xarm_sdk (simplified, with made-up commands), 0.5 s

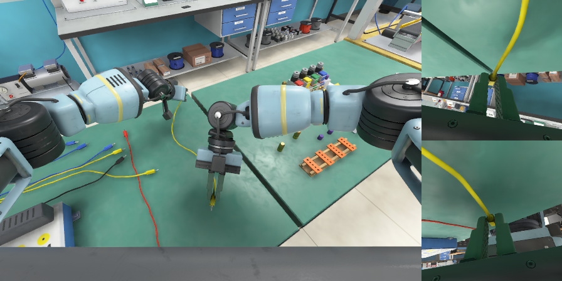R 347 -8 905, -67 14 -73, -15 -99 -5, 11. L 759 119 906, 66 -25 -71, 28 96 -8, 11. Base. Head 0 51. Camera 161 0 1363, 63 0 -78, 0 -100 0
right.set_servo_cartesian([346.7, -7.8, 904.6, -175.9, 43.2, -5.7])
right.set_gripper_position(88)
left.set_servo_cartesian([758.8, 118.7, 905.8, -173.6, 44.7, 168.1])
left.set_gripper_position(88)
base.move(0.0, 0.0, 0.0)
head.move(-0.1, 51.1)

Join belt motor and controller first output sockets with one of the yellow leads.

right.set_servo_cartesian([359.9, -8.7, 979.3, -167.4, 30.1, 8.7])
right.set_gripper_position(0)
left.set_servo_cartesian([739.8, 129.3, 980.7, -158.3, 33.2, 192.8])
left.set_gripper_position(0)
